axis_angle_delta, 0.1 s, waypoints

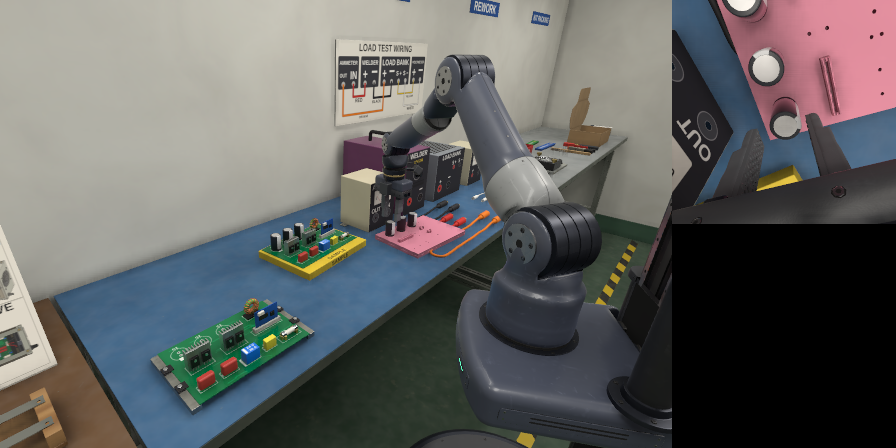R 345 -493 84, 0 0 -100, -80 60 0, 41. Base. Camera 285 620 540, 19 -89 -41, -98 -21 1

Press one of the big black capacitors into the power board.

position: 0.1 0.1 -0.1; rotation: -0.99 0.14 0.06 0.2
base: 0.0 0.0 0.0
